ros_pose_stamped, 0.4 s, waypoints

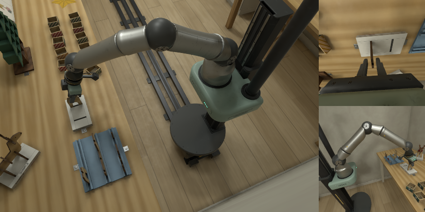R 714 -121 912, 36 1 -93, -1 100 0, 24. Base. Camera 574 517 1816, -21 -44 -87, -92 38 3
pose: {position: {x: 0.7137, y: -0.1215, z: 0.9118}, orientation: {x: -0.004, y: 0.983, z: 0.002, w: 0.182}}
gripper: {position: 0.0237}
base: {forward: 0.0000, left: 0.0000, turn_left: 0.000}

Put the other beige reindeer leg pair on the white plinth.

pose: {position: {x: 0.7156, y: -0.1054, z: 0.9625}, orientation: {x: -0.065, y: 0.981, z: 0.013, w: 0.183}}
base: {forward: 0.0000, left: -0.0001, turn_left: 0.000}
